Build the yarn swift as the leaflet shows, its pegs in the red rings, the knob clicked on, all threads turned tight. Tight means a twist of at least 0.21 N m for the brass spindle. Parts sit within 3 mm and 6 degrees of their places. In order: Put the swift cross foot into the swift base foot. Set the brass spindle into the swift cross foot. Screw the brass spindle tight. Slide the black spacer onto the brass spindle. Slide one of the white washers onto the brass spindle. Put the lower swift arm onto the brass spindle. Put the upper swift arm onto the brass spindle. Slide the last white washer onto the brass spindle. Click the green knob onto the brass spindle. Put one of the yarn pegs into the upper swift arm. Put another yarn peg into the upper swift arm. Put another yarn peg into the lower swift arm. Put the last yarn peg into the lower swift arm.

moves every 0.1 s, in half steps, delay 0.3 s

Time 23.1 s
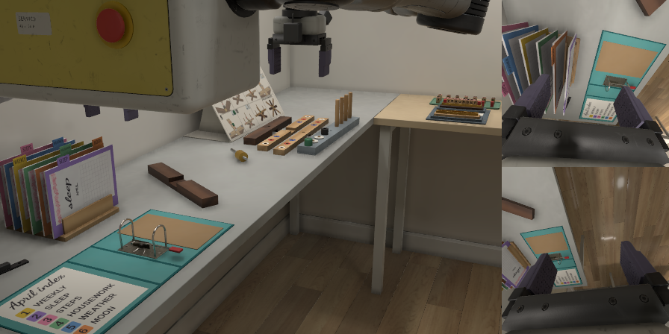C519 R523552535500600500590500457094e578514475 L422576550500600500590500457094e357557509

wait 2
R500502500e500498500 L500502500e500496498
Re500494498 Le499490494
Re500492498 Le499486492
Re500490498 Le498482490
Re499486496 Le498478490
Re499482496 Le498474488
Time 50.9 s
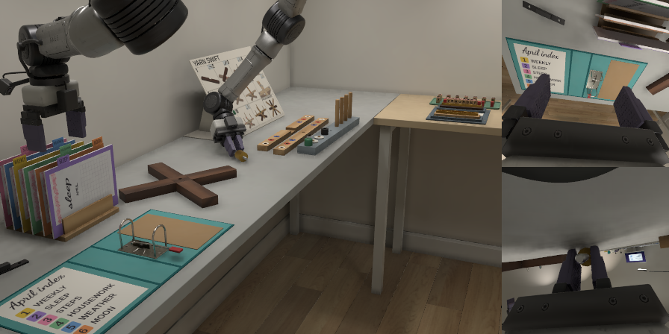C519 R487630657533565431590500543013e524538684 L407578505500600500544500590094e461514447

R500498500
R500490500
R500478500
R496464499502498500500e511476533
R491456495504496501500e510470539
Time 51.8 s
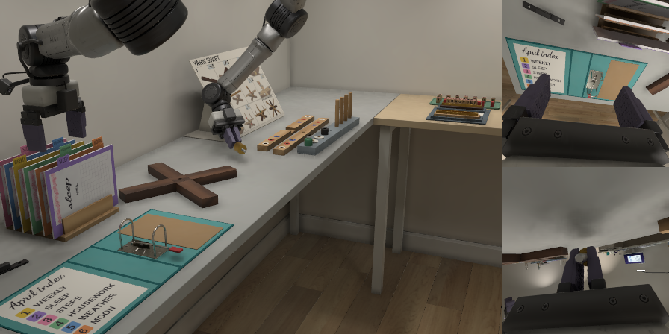C519 R486623656533567434590500544010e526533690 L407578506500600500544500590094e461514447

R453486461527484518500
R457488460529486518500
R457488460529486520500
R459486458528484522500
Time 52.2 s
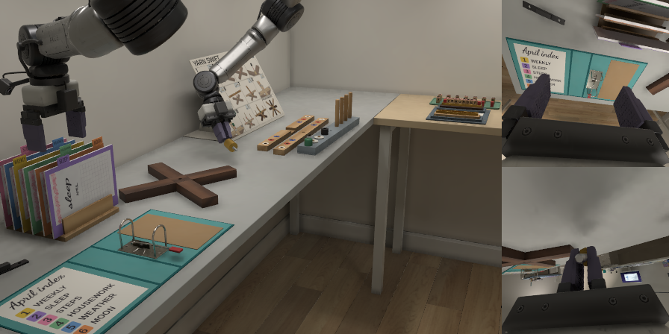C519 R478618649531581450585500552010e524529693 L407578505500600500544500590094e461514447

R463486457526484522500e459492486
R465486455526486522500
R467486457526486522500
R469486454526484522500
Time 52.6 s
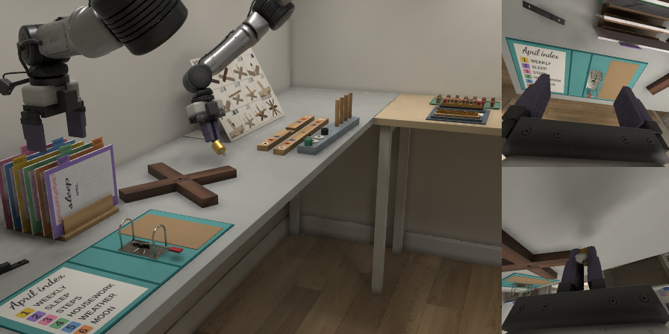C519 R469616641522593472579500562010e517527692 L407578505500600500544500590094e461514447

R470484452526484524500
R470484450526486524500
R474484449524486527500
R476484449522484527500
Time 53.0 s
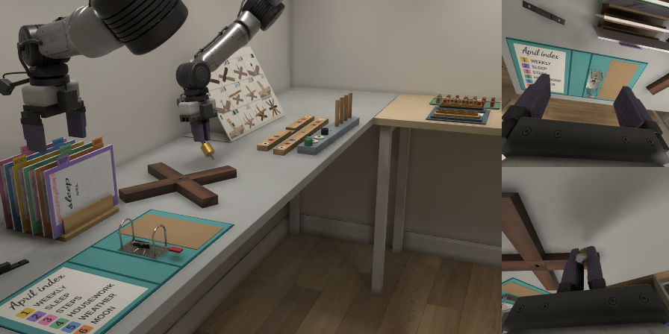C519 R462613631507599492572500570010e509527688 L407578505500600500544500590094e461514447

R480482448522484527500e468512463
R480482447522486527500e467512457
R481480444521486529500e471514454
R485482442519484529500e476516451
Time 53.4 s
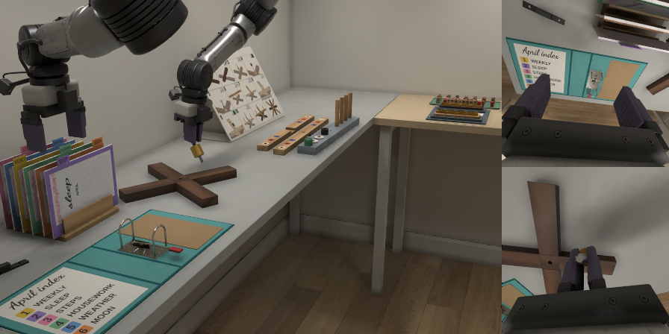C519 R457610620488599509563500577010e503530680 L407578505500600500544500590094e461514447

R489482441519484529500e478516449
R491482441519486529500e477516445
R491488445516486528500
R494496448514486524500
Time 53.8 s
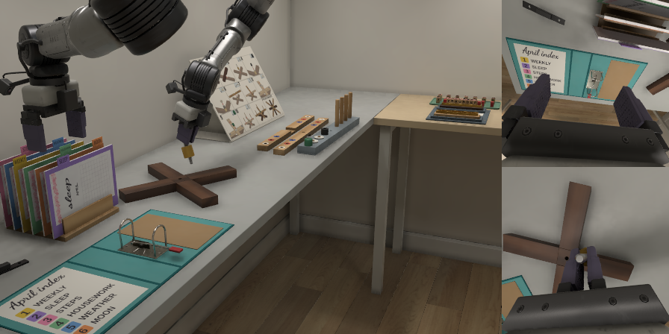C519 R453606609466591522555501584010e497533671 L407578505500600500544500590094e461514447

R496508460511490521500
R496520472508494515500
R498526486
R499524496
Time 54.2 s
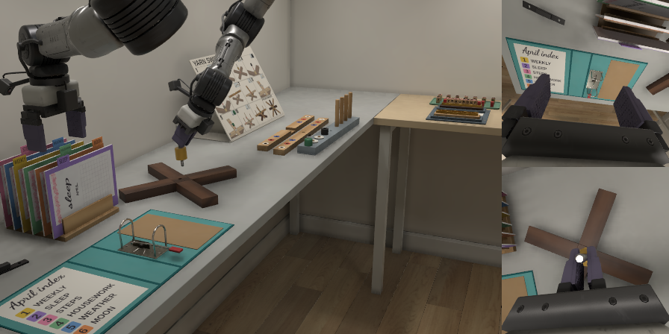C519 R452605597447580527546500589010e493536660 L407578505500600500544500590094e461514447

R500514500
hold
hold
hold
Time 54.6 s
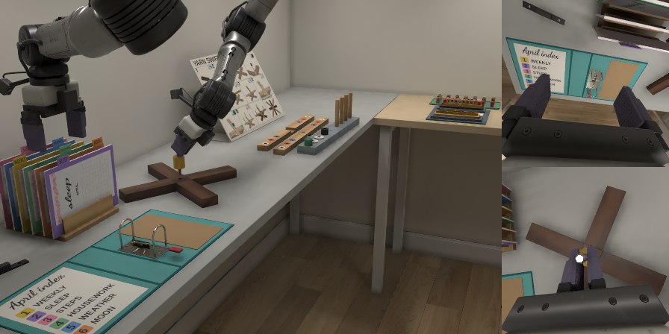C519 R451610595443577529545500589010e494539654 L407578505500600500544500590094e461514447

R500506502500500502500e495498497
R500514502
R500518500502500502500
R502520500
R500520500
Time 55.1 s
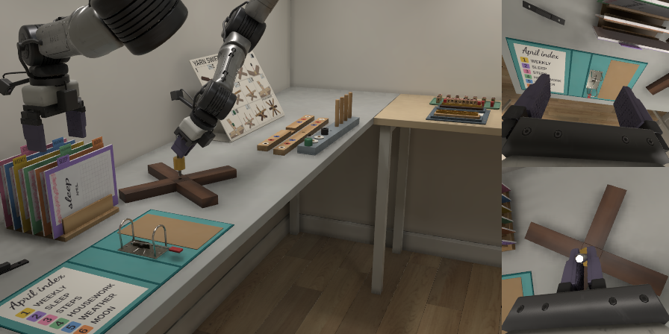C519 R451610595443577528545500590010e494540654 L407578505500600500544500590094e461514447

R500518500
R500510500
hold
hold
